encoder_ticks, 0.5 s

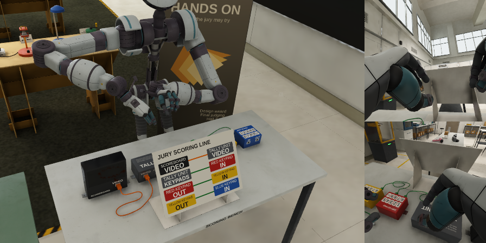R joints 104 84 -105 126 77 -33 51, 555 -277 263, 0 50 -87, 99 9 6, 11, tips 22 36 153, 23 81 155, 8 54 93. L joints 49 16 -86 126 -58 -101 95, 508 -145 261, 87 -21 -44, -48 -36 -80, 30, tips 22 -33 153, 30 -83 155, 6 -84 154. Torso joints 556. Base. Camera 1835 -853 1268, -70 42 -58, 47 88 6
3236,3008,855,3487,2923,1670,2625,11,22,36,153,23,81,155,8,54,93,2610,2225,1067,3480,1383,904,3132,30,22,-33,153,30,-83,155,6,-84,154,556,0,0,2048

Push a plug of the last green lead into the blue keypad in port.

3236,3006,855,3485,2924,1670,2624,11,23,36,153,23,81,155,8,54,93,2611,2225,1067,3479,1384,905,3133,30,22,-33,153,30,-82,154,5,-84,154,556,-9,84,2049
